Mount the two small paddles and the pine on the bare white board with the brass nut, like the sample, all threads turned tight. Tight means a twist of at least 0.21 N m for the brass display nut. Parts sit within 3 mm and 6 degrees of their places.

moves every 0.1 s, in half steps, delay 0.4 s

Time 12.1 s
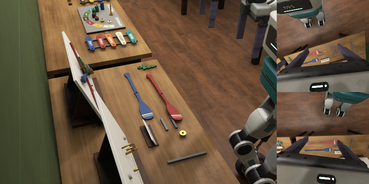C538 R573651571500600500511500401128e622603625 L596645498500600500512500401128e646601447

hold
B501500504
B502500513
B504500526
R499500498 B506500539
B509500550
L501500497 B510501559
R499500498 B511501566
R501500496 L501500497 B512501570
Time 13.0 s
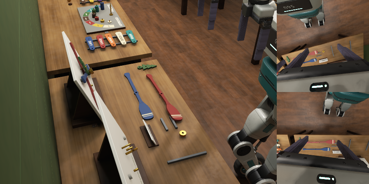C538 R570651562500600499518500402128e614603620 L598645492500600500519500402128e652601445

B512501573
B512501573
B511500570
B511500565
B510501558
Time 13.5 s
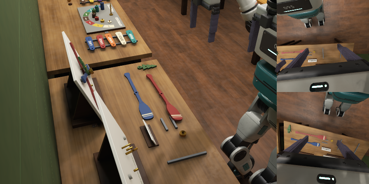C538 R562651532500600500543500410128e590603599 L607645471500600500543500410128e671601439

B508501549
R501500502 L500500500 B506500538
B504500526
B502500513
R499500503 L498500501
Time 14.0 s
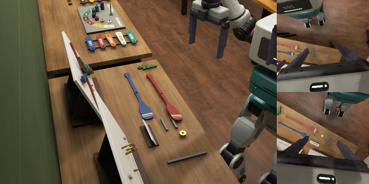C538 R562652502500600500563500423128e573603574 L620645454500600500564500423128e690601439

hold
hold
hold
hold
R498500501
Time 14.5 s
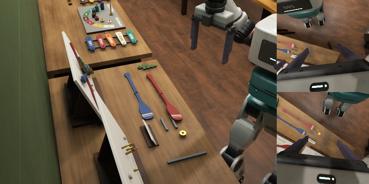C538 R562651497500600500567500426128e570603570 L623645452500600500567500426128e694601439

R495504504500502500500
R488508510500506500500
R482514516499512498500e481516519
R474518523499516498500e470524524
R467526529499520498500e468528531
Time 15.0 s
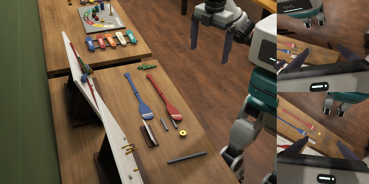C538 R562652498500600499567500425128e570603570 L623645452500600500567500426128e694601439

R463532535497524497500e466534540
R458538540497528497500e464544545
R455544545497532497500e463550549
R452550548497534499500e465556555
R451556553497538499500e468564558
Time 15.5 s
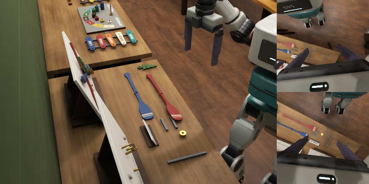C538 R554658504502600498553497415128e562610578 L623645452500600500567500426128e694600439

R453560558496542499500e472572565
R456564562496546499500e480576569
R459568565496548499500e488578569
R462570566496550499500e497582570
R467570569494552500500e507584571
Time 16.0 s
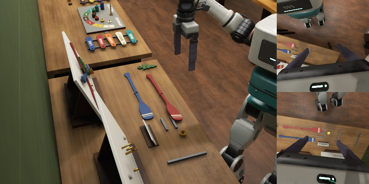C538 R542671517503600494524494403128e554623590 L623645452500600500567500426128e694601439

R472570572494552502500e517584568
R478566572497554503500
R482564570497554503500
R488560569494552502500
R492554569495552504500
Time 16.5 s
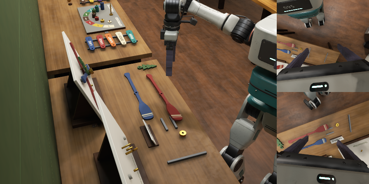C538 R531692537498599487471487405128e553650614 L623645452500600500567500426128e694601439

R496548568497550505500
R501544563499546503500e550546541
R503538558499542503500e551536537
R504530553499538504500
R506524546499534504500
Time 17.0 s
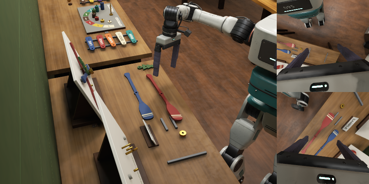C538 R528708557487598486429481432128e566670630 L623645452500600500567500426128e694601439

R506520538499528504500
R505516530499522503500
R505510522501516502500
R504506513501510502500
hold
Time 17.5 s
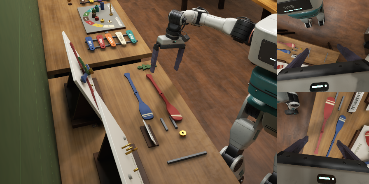C538 R529717571479597490411477461128e579679637 L623645452500600500567500426128e694601439

hold
hold
R496512499500500500460
R493526498500500500460
R491542497501498497460
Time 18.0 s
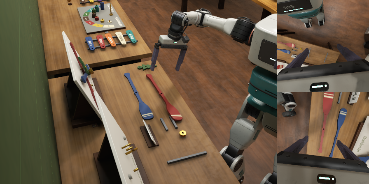C538 R530718574477597491408476469128e582681639 L623645452500600500567500426128e694601439

R488556495
R486560494
R486556494499500503460
R488546495499500503460e503500501
R492536496500500500460e497502499
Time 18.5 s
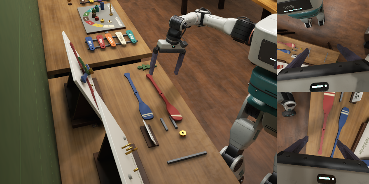C538 R527727573479597492408477468112e582679639 L623645452500600500567500426128e694601439

R495526497500500500479e497502499
R496516499
R498506501
hold
hold
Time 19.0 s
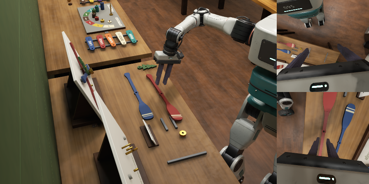C538 R525739572478597492408477468030e582679639 L623645452500600500567500426128e694601439

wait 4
R497512499
R496526499500502500500
R493532498
R491532499
R494526500
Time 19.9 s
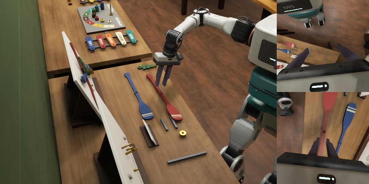C538 R524741572478597492408476468030e582679639 L623645452500600500567500426128e694601439

R497516499
R497506499
hold
hold
R500500500501500502470
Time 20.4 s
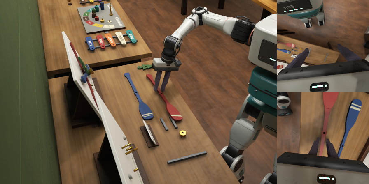C538 R523748572478597492408477469030e580677639 L623645452500600500567500426128e694601439

hold
hold
hold
hold
hold
hold
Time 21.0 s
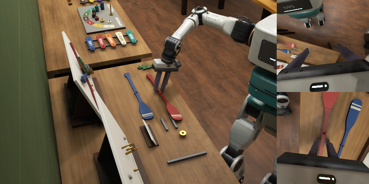C538 R522748572477597492408476469030e580677639 L623645452500600500567500426128e694601439

hold
R503492501
R504482501
R507464502e512514505
R511446501
R512434492
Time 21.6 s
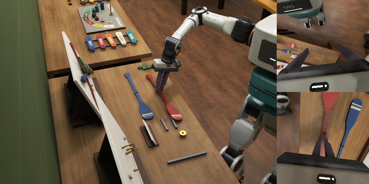C538 R523748572477597492408476469015e580677639 L623645452500600500567500426128e694601439

R509428481
R502430458
R495438437
R490448419498500501500
R488458407497498503500
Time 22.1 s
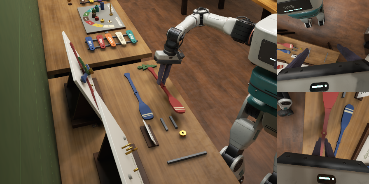C538 R525733570477597492408475469015e580678638 L623645452500600500567500426128e694601439

R485464404499496509500
R484468402498494515500
R482470401496492522500e449454438
R481470399494490527500e457452436
R481470399494488529500e462454430
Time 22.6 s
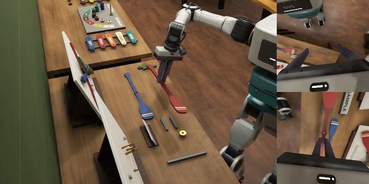C538 R523719548474596492409473468015e560665624 L623645452500600500567500426128e694601439

R481474399495488531500e464462423
R481476397497488530500e466464418
R483474397497488532500e471466406
R483476398497488532500e479470404
R481476399499488532500
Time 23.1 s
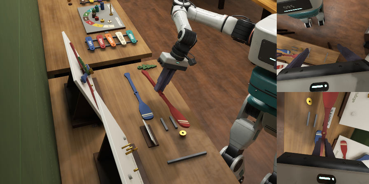C538 R518711522454588487420453462015e550654609 L623645452500600500567500426128e694601439

R481478399499490532500
R481480399499492532500
R481480399500492534500
R481480397502490533500
R479482398502492533500
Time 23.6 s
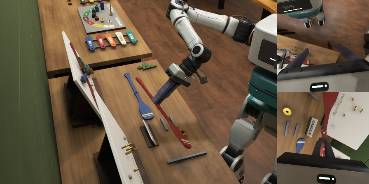C538 R513704490430568479445430455015e542644576 L623645452500600500567500426128e694601439

R477484400501494531500e522506403
R472486404502494527500e527508412
R468490409503496522500
R463500428500496515500
R458506446500498506500
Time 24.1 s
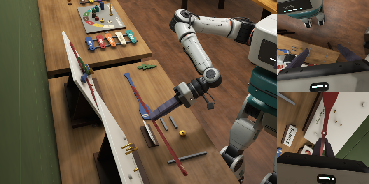C538 R508699462414544475472418451015e546644546 L623645452500600500567500426128e694600439

R459508469
R464510486
R473508494
R482506497
R492504500
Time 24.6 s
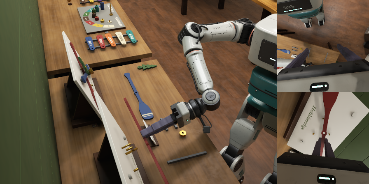C538 R498699443410534473483416449015e551650531 L623645452500600500567500426128e694601439

hold
hold
hold
hold
hold
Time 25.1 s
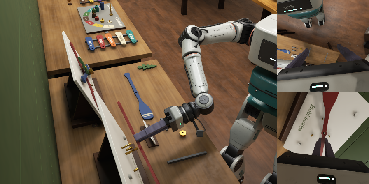C538 R494701442410535473483416449015e551652530 L623645452500600500567500426128e694601439

hold
R499500503
R495500504499500503500
R492500502
R494502500
R491502499
R491504497
R491504497
R491502497
